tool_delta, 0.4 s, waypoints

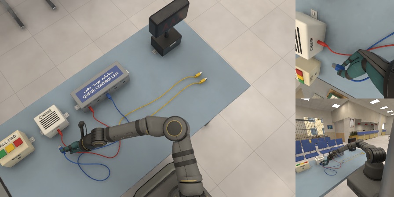R -367 1118 171, -96 10 -25, 10 99 2, 4, tips 14 27 105, 14 49 105, 5 38 55. Base. Camera 1183, 0 94 35, 100 0 0

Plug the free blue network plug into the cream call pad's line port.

R499500502500500500496t501506498i501495498m500500500 B502606498
